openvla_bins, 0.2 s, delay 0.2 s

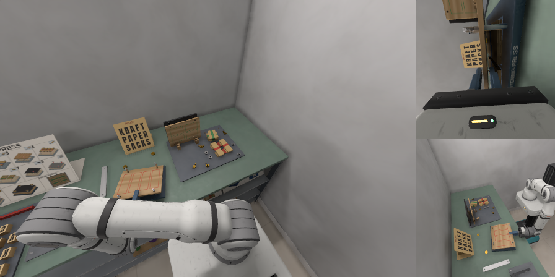R -369 292 726, -20 -58 79, 3 80 59, 17. Base. Camera 1644, 0 -70 -71

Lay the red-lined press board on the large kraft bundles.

128 133 130 113 131 126 40 128 128 128
